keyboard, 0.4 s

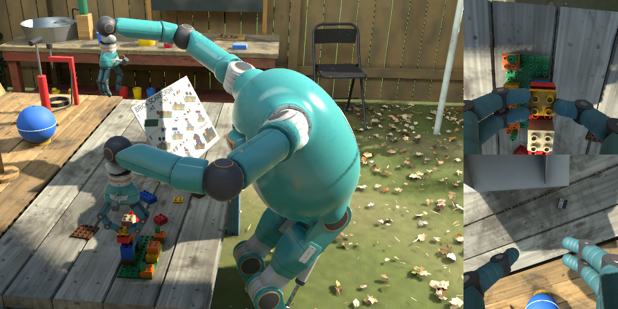R -447 608 1844, 0 100 -1, -40 -1 -92, 54, tips 0 -36 146, 12 35 147, -12 35 146. L -282 768 1140, -1 100 -3, -100 -1 8, 25, tips 0 23 130, 12 -19 131, -12 -19 130. Base. Camera 887, 0 43 90, 100 0 0

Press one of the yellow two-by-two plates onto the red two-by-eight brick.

R> x1 L> f7 s1 x15
